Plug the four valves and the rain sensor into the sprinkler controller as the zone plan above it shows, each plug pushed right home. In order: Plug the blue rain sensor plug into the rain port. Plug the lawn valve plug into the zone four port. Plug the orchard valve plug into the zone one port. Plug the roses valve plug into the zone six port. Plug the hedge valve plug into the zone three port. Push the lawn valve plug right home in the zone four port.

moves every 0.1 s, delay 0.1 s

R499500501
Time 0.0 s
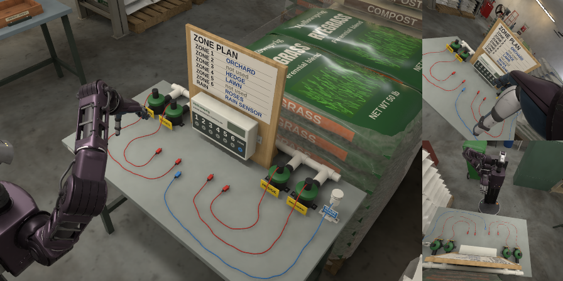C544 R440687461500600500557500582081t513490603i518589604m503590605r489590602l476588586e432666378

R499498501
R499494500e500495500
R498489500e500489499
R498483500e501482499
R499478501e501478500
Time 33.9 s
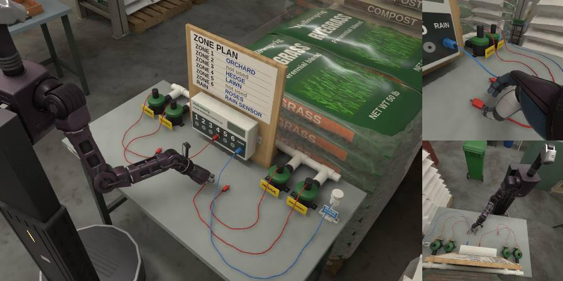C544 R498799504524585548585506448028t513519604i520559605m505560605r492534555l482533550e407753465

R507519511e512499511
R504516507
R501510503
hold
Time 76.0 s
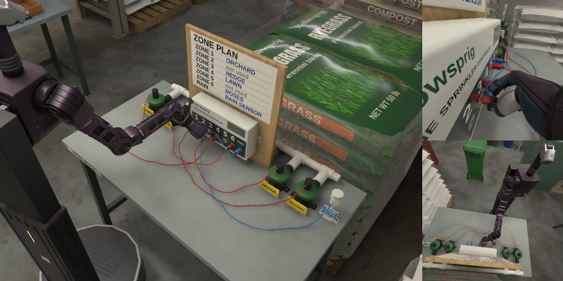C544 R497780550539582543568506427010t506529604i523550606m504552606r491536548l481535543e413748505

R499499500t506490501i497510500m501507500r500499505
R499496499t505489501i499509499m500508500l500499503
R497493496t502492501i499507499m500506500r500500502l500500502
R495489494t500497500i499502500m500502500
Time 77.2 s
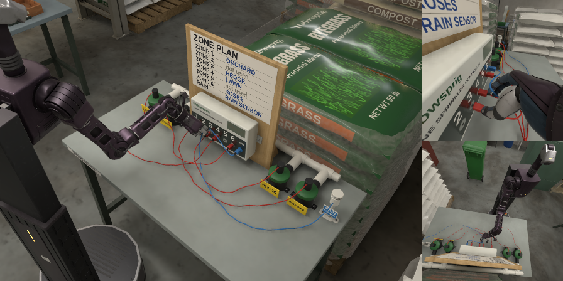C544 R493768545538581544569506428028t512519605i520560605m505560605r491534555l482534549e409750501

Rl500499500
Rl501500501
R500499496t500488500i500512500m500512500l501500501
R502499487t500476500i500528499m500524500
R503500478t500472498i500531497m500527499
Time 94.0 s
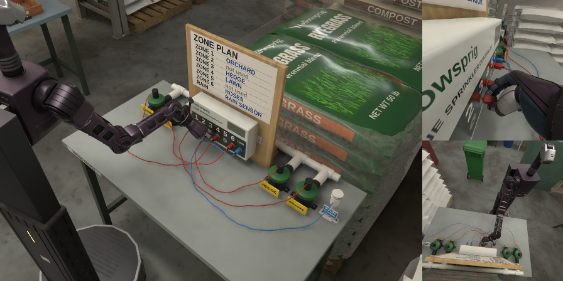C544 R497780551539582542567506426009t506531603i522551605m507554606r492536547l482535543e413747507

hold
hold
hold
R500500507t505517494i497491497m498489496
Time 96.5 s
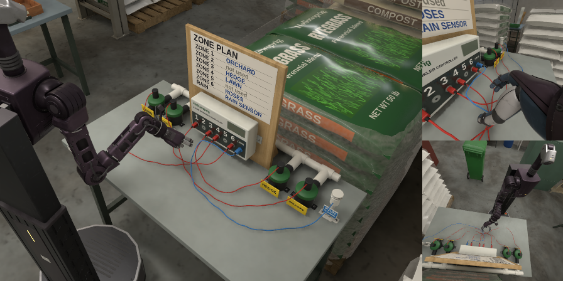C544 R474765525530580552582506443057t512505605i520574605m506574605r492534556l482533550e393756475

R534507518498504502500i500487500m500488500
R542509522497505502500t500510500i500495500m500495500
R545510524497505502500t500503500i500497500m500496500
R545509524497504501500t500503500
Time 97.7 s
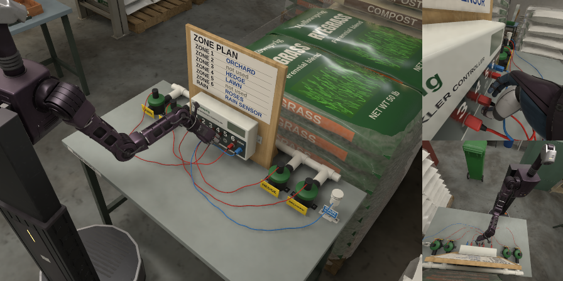C544 R505780543531584545576506435029t513519604i520560605m506560605r492534556l482533550e418748498

hold
hold
hold
R500501500502499498500
R500502499504498497500e502502488
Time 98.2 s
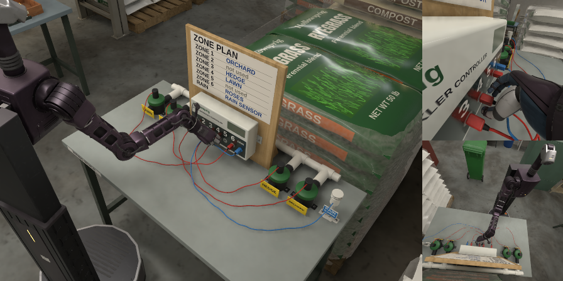C544 R505781543532583545576506435029t513519604i520560605m506560605r492534556l482533550e418748497

R500501499
R500499499502499499500
hold
hold
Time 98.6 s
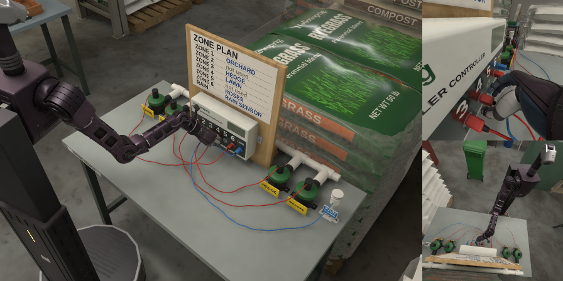C544 R506781543533581549577507437029t513519604i520560605m506560605r492534556l482533550e419749494

Rt500505500i500495500m500495500
hold
Rt500505500i500495500m500495500
Rt500504500i500495500m500495500
Rt500504500i500495500m500495500
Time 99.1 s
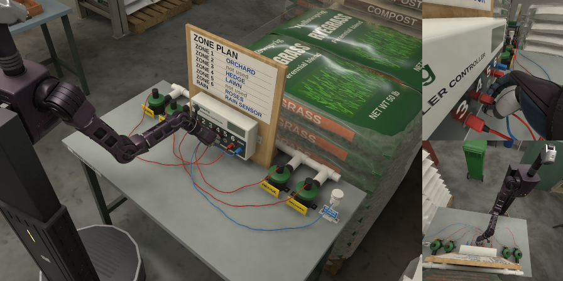C544 R506781543533581549577507437018t513524604i520554605m506554605r492534556l482533550e419749494

Rt500504500i500495500m500495500
R499500500t500499500i500495500m500499500
Rt500506498i499496499m499496498l500500499
Rt501518494i498492497m499491496r500500498l500500498
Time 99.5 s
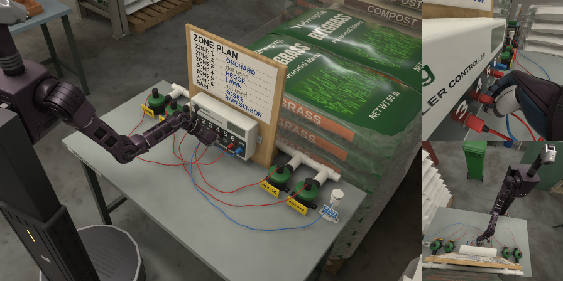C544 R506781543533581549577507437013t513525605i520550606m505551605r492534556l482533550e419749494

Rt502527490i497488495m499487494
Rt503528488i498487494m499486493r500500497l501500498
R500499505500502500500m499487494l501501498
R502499509500503500500r500500498
R502498509500503500500r500500498l500500498
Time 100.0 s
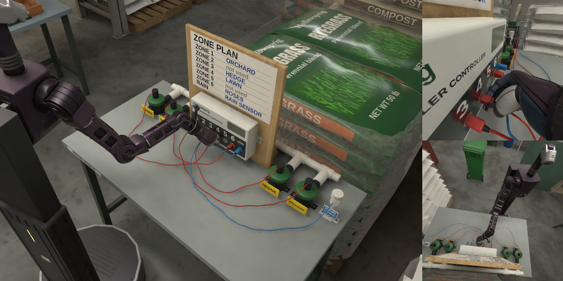C544 R506781543533581548576506436011t512527604i520549605m504550605r492534553l483534547e419748496

Ri497487495r499500498l500500498
hold
Rr500500498l500500498
hold
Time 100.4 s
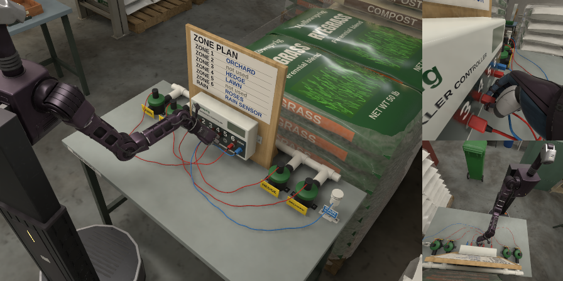C544 R506781543534582547575506434010t511527604i519550605m504551605r491534550l482534545e419748497

R503499507t505530486i498484493m500484492r500501498l500500498
R503499509t506531485m500483492l500501499
R503499509t506531485
Ri497484493m504484492r500501499l500501499
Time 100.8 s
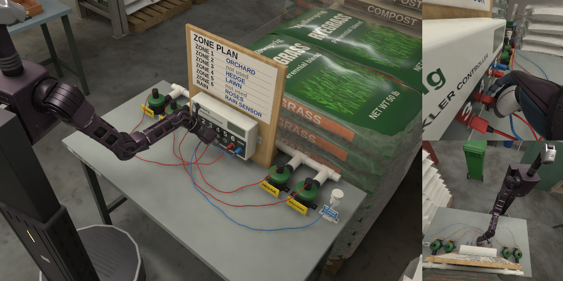C544 R506781544534582547575506434010t509527604i520550605m500550605r492535548l482534543e420747498

hold
R502500508
hold
R502500508501499499500t507530486r500501499
R501500506t506519492i499493497m504491495r500500501l500500501
R501500504t504496500i500511501m504508500r500497503l501499504
R500500502t504479501i501520501m503521500r500497506l501497505
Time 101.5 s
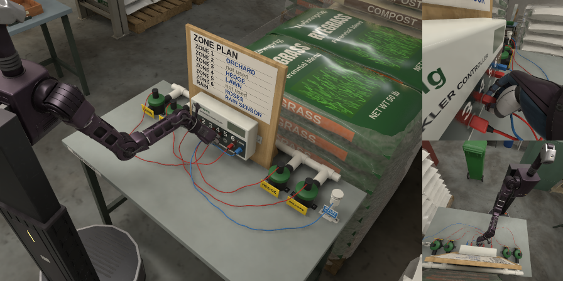C544 R506781544534581547575506434012t510528603i520552605m504553605r492535549l482535544e419748497

R500497500t503475501i501522500m501522500r500499506l500498505
R497487496i501521499m501517500
R493476493i500515498m501506500r500501503l500500502
R482472489500498500500t500491499i500504499
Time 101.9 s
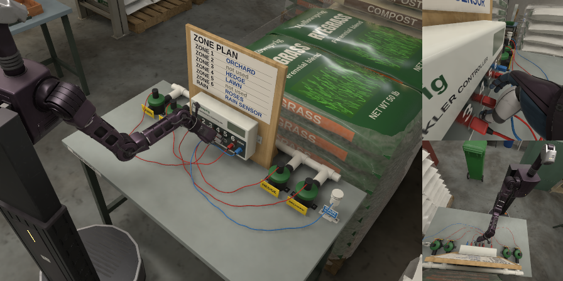C544 R505777543534581548575506435058t513506605i520577605m505575605r492534555l482532549e418748496

R471474483500497500500t500497500i500498501
R460481477500496499500t500501500i500496501e473515471
R452486472501496499500e466515465
R449489471501495499500e462513463
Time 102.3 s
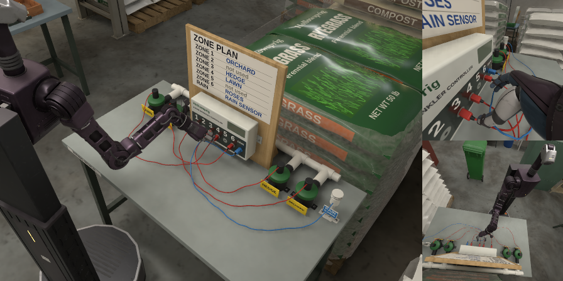C544 R491769535533581549578506438059t513504604i520575605m506575606r492534556l482532550e408754486

R451490472501495500500i500499500e462509464
R459492478500496500500e468505470
R469494483500497500500
R482497491
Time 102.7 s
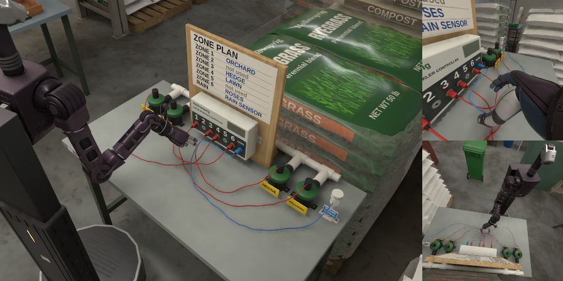C544 R475765525531580552582506442058t513504604i520574605m506575606r492534556l482532550e396756474

R493499497500499500500
hold
R500500501
hold
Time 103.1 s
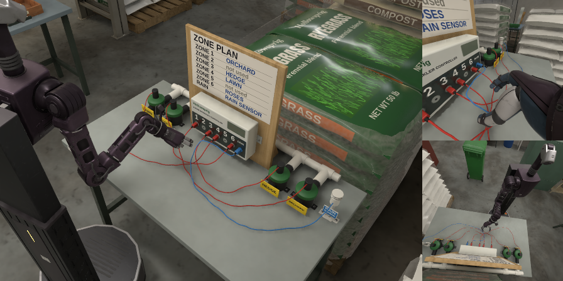C544 R474765524530580552582506443058t513504604i520574605m506575606r492534556l482532550e394756473

hold
hold
hold
hold
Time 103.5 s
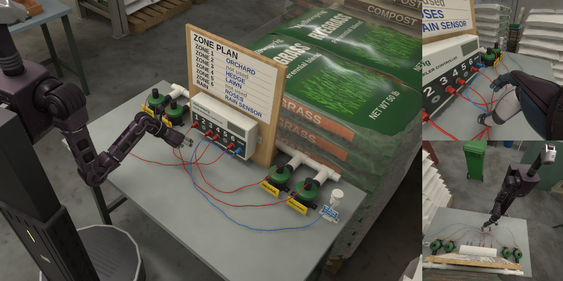C544 R473765524530580552582506443058t513504604i520574605m506575606r492534556l482532550e394756473

hold
hold
hold
hold
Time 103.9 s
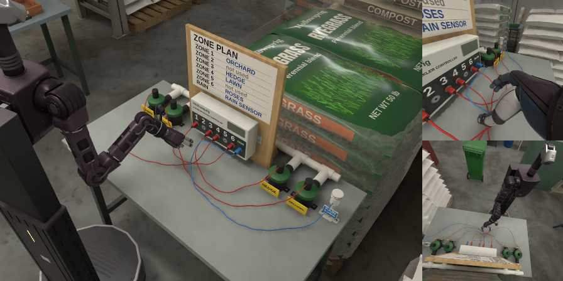C544 R474765524530580552582506443058t513504604i520574605m506575606r492534556l482532550e394756473

done
